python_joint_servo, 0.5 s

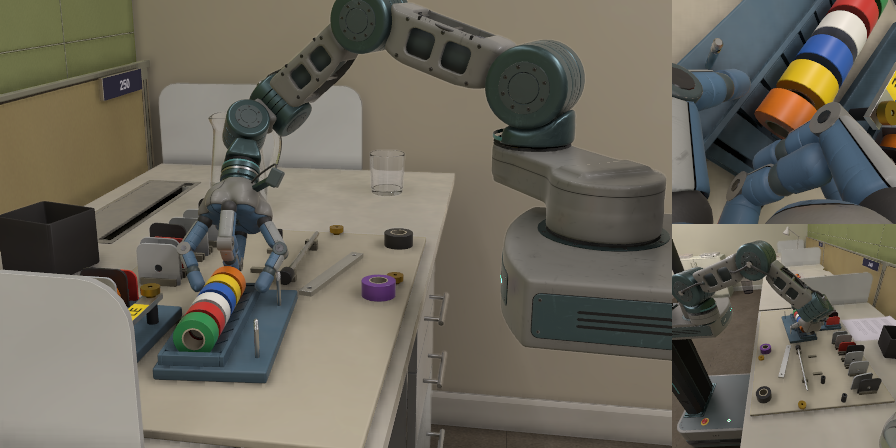R joints 56 -41 64 75 -59 43 17, 568 -13 60, -11 67 -73, 99 16 0, 72, tips 0 -50 157, -18 0 123, 0 42 158, 22 0 94. Torso joints 575. Base. Camera 138 1038 480, 24 -93 -29, -97 -24 -1
arm.servo_j([0.975, -0.717, 1.119, 1.317, -1.026, 0.753, 0.301])
arm.gripper.move(0.072)
arm.move_thumb(0.000, -0.050, 0.157)
arm.move_index(-0.018, 0.000, 0.123)
arm.move_middle(0.000, 0.042, 0.158)
arm.move_ring(0.022, 0.000, 0.094)
torso.move(0.575)
base.move(0.000, 0.000, 0.000)

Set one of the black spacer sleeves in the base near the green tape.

arm.gripper.move(0.060)
arm.move_thumb(0.000, -0.039, 0.157)
arm.move_index(-0.024, 0.000, 0.111)
arm.move_middle(0.000, 0.040, 0.158)
arm.move_ring(0.024, 0.000, 0.099)
